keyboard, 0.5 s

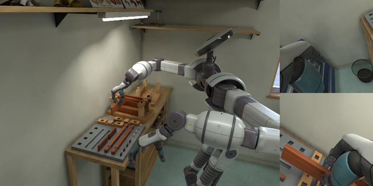R -152 684 1518, 5 100 -2, -95 5 31, 6, tips 21 45 152, 29 72 154, 5 72 154. L 52 653 810, 0 100 0, 100 0 2, 119, tips 22 14 152, 30 -130 154, 6 -130 154. Base. Camera 920, 1 37 93, 100 -2 0

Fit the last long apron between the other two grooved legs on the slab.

R> d58 r8 w108 k1 l2 x6 thumb 0 2 0 middle 0 -1 -1
